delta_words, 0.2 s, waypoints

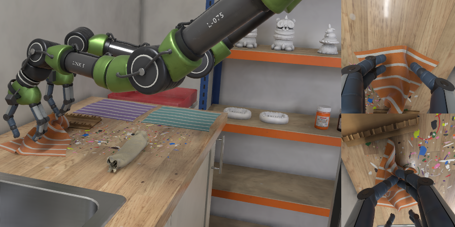R -332 340 1192, -2 100 1, 95 2 -30, 0, tips 0 -8 146, 12 3 148, -12 4 147. L -382 366 1043, 1 100 0, -98 1 22, 46, tips 0 32 146, 12 -31 147, -12 -31 147. Base. Camera 1330, 1 27 96, 100 -5 0

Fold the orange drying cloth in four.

R right 0t500520490i500484492m500484492 L down 6 open 1t500500500i500500500m500500500
